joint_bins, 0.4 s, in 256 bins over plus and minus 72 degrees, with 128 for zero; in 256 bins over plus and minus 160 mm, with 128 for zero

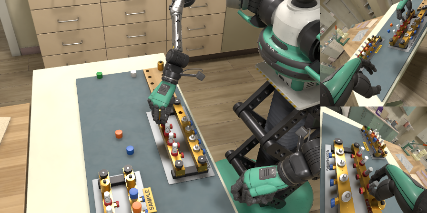R joints 97 41 -111 110 53 -39 51, 491 -27 81, 4 5 -100, 79 62 6, 7, tips 14 33 124, 23 55 125, 6 56 123, -10 43 56, -22 42 51. L joints 100 102 -97 111 105 -54 -28, 415 418 171, 0 -1 -100, -85 53 0, 42, tips 15 -18 124, 24 -75 126, 6 -75 125, -9 -40 66, -21 -39 60. Torso joints 264. Base. Camera 821 857 945, -26 -72 -65, -94 34 0

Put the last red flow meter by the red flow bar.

131 129 129 131 131 126 127 0 128 128 128 128 128 128 128 128 128 128 128 128 128 128 128 128 129 128 129 128 128 128 110 128 128 128 128 128 128 128 128 128 128 128 128 128 128 128 128 128 128 128
